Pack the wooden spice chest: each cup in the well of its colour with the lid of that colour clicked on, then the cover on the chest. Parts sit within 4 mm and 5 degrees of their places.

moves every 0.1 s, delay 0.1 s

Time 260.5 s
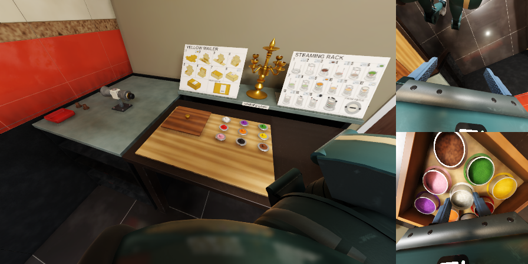C542 R656607311500600499451500587051e622545244 L420516250500600500413500450110e404479178 E470542

R500506500
R500505500
hold
hold
R500501500500499500510
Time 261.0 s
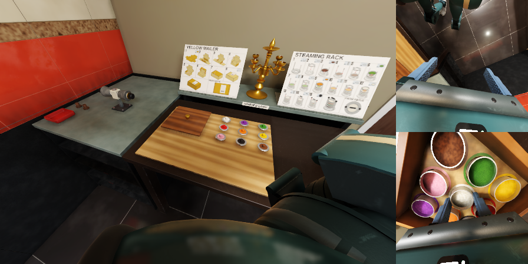C542 R656610311500600500451500587051e622546244 L420516250500600500413500450110e404479178 E470542

R500501500500499500506
R500500500500500500500
R500494501
R500487500
R500476500e500494498
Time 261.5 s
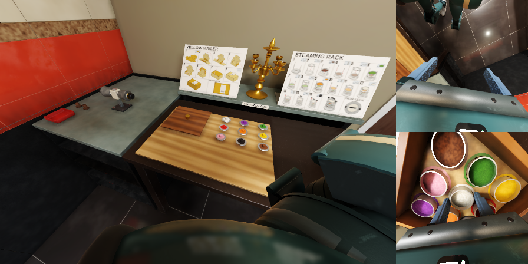C542 R656609311500600500451500587057e622546244 L420516250500600500413500450110e404479178 E470542

R499466500e500490497
R492466502500503500500e500490497
R482472505500506500500
R468481510500510500500
R455489514500514500500
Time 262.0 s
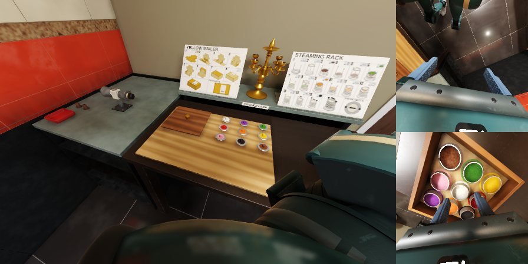C542 R652595312500600500454500589057e622541243 L420517250500600500413500450110e404479178 E470542

R445496517500518500500e501501504
R440499519500519501500e502504510
R438500520500520501500e503505514
R437500520500520501500e504501520
R437500520500520501500e504502526
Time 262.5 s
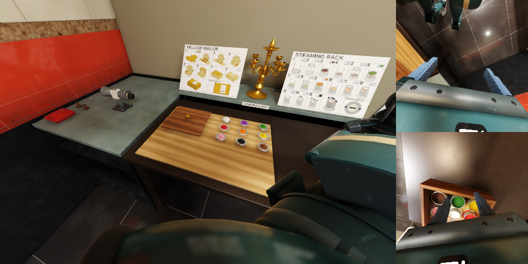C542 R624592321500600500484500599057e623541246 L421516250500600500413500450110e404479178 E470542

R437500520500521500500e505500531
R438500520500521500500e504499537
R437501519500520501500e501498545
R437499520500520501500e498497551
R437501518500521501500
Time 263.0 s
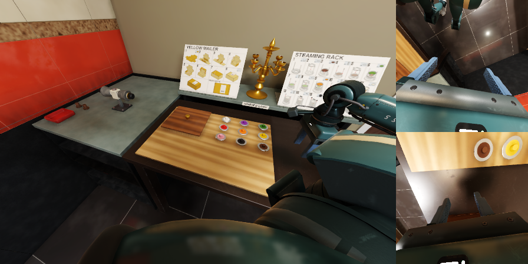C542 R590591331501600500520500598057e625541264 L420516250500600500413500450110e404479178 E470542

R437499519500521501500
R438500519500520501500
R443500518500519500500
R450500515500517500500
R463499511501512501500
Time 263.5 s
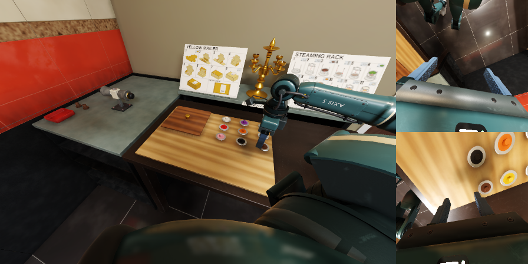C542 R558591340500600499553501585057e617537295 L420516250500600500413500450110e404479178 E470542

R475499508501508501500
R487500505500505500500
R495500502500502500500
hold
hold
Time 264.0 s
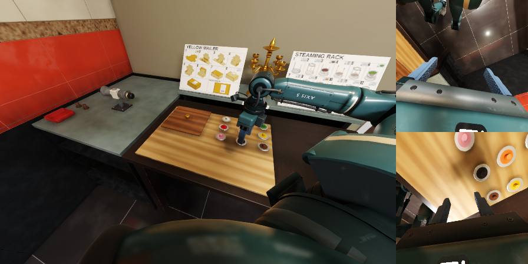C542 R546591344500600499564500577057e611537306 L420516250500600500413500450110e404479178 E470542

R500500500
hold
B501500498
B507501489
B517502474
B528502459
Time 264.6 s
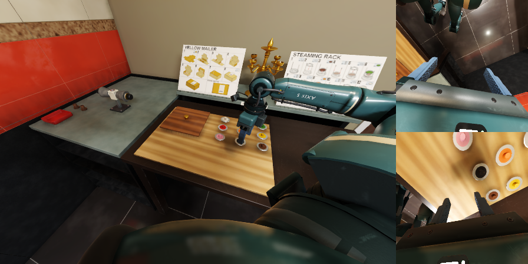C542 R546591344500600500564500577057e610537307 L420516250500600501413500450110e404479177 E470542

B538502446
B544502436
B548502430
B548502428
B547502431
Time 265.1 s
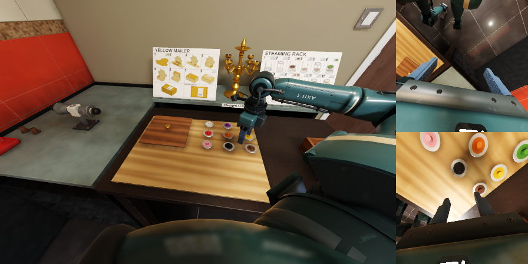C542 R546591344500600500564500577057e610537307 L420516250500600500413500450110e407479174 E470542

B542502438
B535502448
B525502461
B515502477
hold
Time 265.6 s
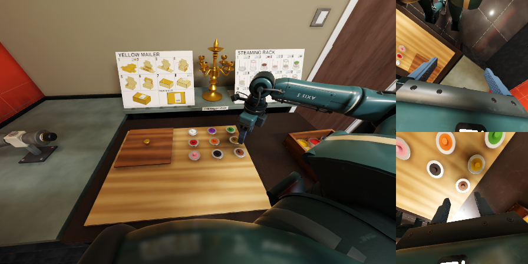C542 R546591343500600499564500577057e611537306 L420516250500600500413500450110e405478177 E470542

hold
hold
hold
hold
hold
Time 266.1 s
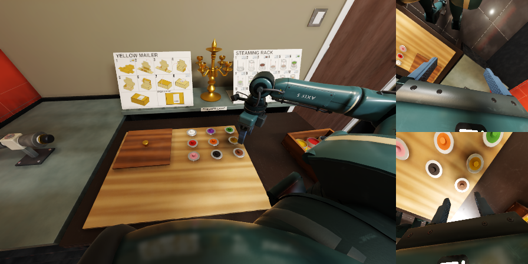C542 R546591344500600500564500577057e611537306 L420516250500600500413500450110e404479178 E470542

hold
R501507498500500500475
R502515496
R502526495
R501533497
R500531499
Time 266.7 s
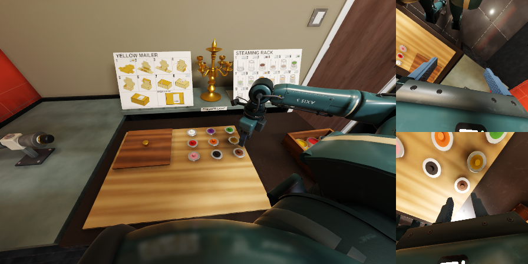C542 R546597342500600500564500577037e612537305 L420516250500600500413500450110e404479178 E470542

R500522500
R500511500
hold
hold
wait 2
R499501502
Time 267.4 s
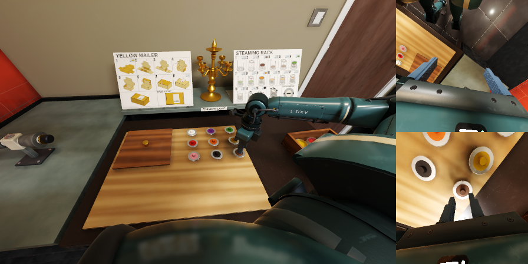C542 R546607342500600499564500577032e611538306 L420516250500600500413500450110e404479178 E470542

R498503503
R498506504
R498509503
R499511502
R499512500
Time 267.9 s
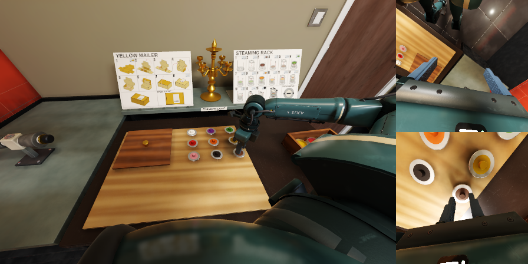C542 R546610343500600499564500577032e610538308 L420516250500600500413500450110e404479178 E470542

R500509500
R500505500
hold
hold
hold
R500500500500500500468
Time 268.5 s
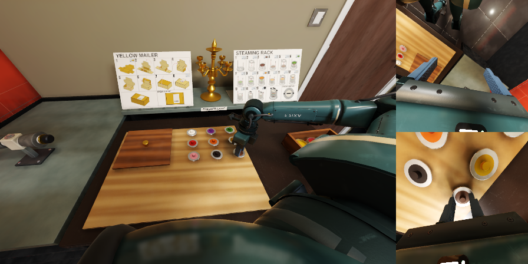C542 R545613343500600499564500577032e609539309 L420516250500600500413500450110e404479178 E470542

hold
hold
hold
hold
hold
R500496500
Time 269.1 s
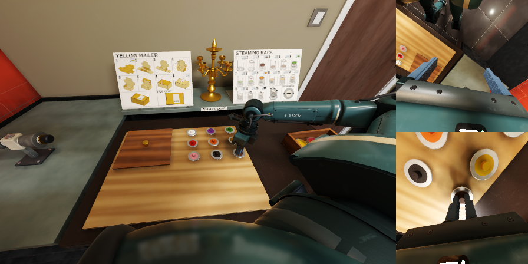C542 R545613343500600499564500577014e609539309 L420516250500600500413500450110e404479178 E470542

R500489500
R503478499
R507467498
R516462495
R527463491500499500500
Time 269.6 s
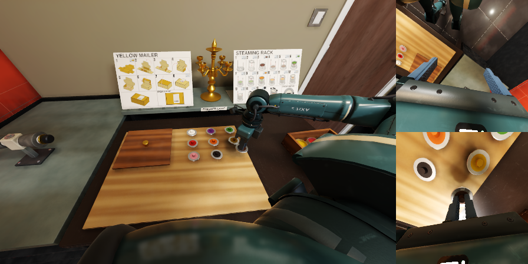C542 R547602343500600500564500577014e611538306 L420516250500600500413500450110e404479178 E470542

R540471487
R552481484499498500500e523502450
R559490482e520505442 Le501501500
R561496480500498499500e516504439
R562499480500498499500e510503442
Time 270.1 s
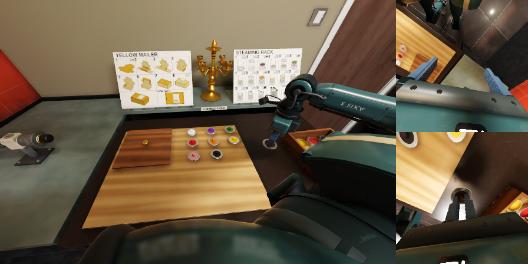C542 R572590335499600499562501578014e622537283 L420515250500600500413500450110e404479178 E470542

R562500480500498499500e505504445
R562501480
R562501480500498500500
R559501482e497499464
R554503483500498499500
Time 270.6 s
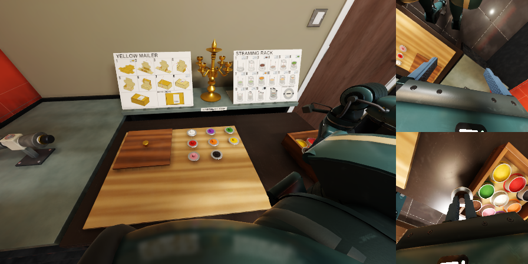C542 R605591325499600500560501580014e624539254 L420516250500600500413500450110e404478178 E470542

R543509486e496504482
R530516491
R516522496500499500500
R506521498
R501514500
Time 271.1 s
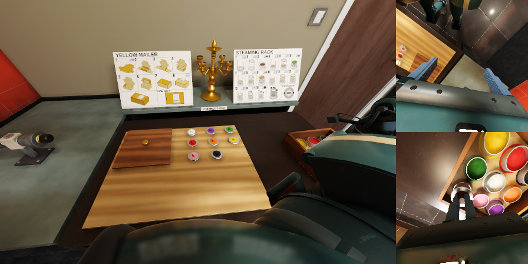C542 R622598320500600500558500581014e623539245 L420515250500600500413500450110e404478178 E470542

R500506500
hold
hold
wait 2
R499503501
R498506502
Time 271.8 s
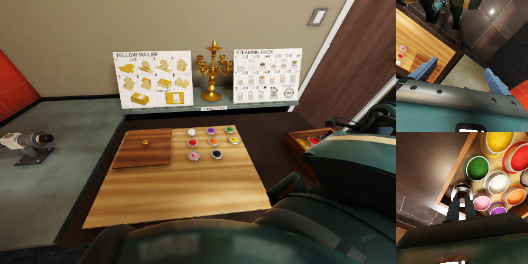C542 R622600320500600500558500581014e623540245 L420515250500600500413500450110e404478178 E470542

R498509502
R499511501
R500514500e500504503
R501516500e500505503
R500517500e500505503
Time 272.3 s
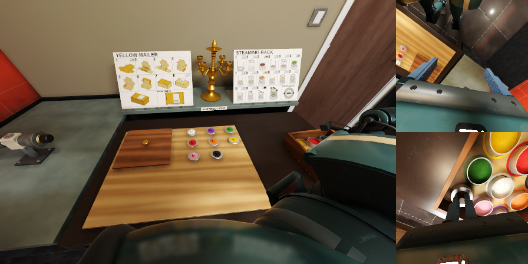C542 R622605321500600500558500582014e623541246 L421516250500600501413500450110e404479179 E470542

R501519500499500500500e500506503
R501518500
R501517500
R501511500
R501505500
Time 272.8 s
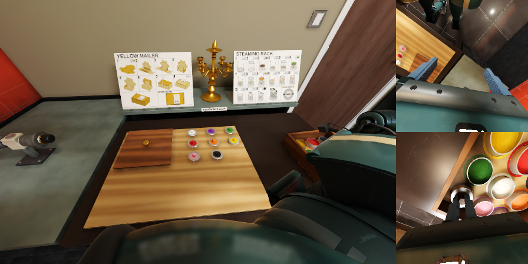C542 R622606321500600500558500582014e624542247 L421517250500600501413501450110e404479179 E470542

R500503500
hold
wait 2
R500500500
hold
hold
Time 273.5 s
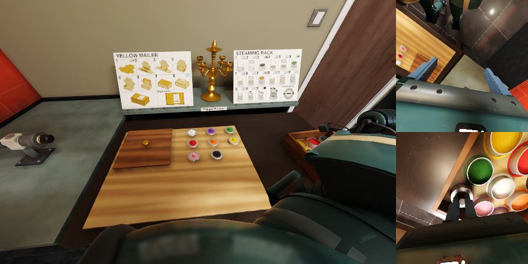C542 R621606321500600500558500582014e623542246 L420516250500600500413500450110e404479178 E470542

hold
R500501500500500500518
hold
hold
hold
R500500500
